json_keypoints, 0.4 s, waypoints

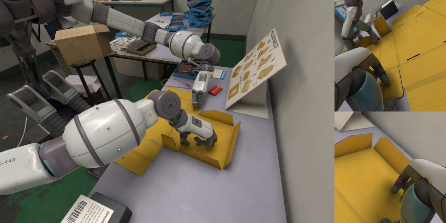R 812 -66 17, 1 -1 -100, 98 21 1, 39, tips 21 18 146, 22 101 149, 8 54 93. L 754 189 1, 1 -11 -99, -5 99 -11, 17, tips 24 -32 133, 26 -84 135, 9 -54 93. Base. Camera 845 -413 533, -29 66 -70, 93 36 -5
{"right": {"points": [810.7, -64.7, 137.4, 783.5, -71.8, 17.0, 841.5, -59.2, 17.8], "thumb": [21.4, 17.7, 146.4], "index": [21.6, 100.8, 149.0], "middle": [8.4, 54.0, 93.0]}, "left": {"points": [752.3, 202.0, 120.6, 752.7, 207.4, -0.7, 754.5, 170.7, 3.3], "thumb": [24.1, -31.7, 133.4], "index": [25.6, -83.9, 135.1], "middle": [8.8, -54.1, 92.9]}, "base": [0.0, 0.0, 0.000]}

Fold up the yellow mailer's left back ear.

{"right": {"points": [813.3, -64.7, 115.5, 783.6, -72.8, -4.3, 841.5, -59.7, -4.8], "thumb": [20.6, 18.0, 147.2], "index": [22.7, 102.3, 150.6], "middle": [8.4, 54.0, 92.9]}, "left": {"points": [754.3, 197.0, 121.8, 754.3, 195.0, 1.3, 755.5, 171.9, 3.9], "thumb": [25.2, -34.6, 133.4], "index": [25.6, -84.2, 135.7], "middle": [8.8, -54.1, 93.0]}}
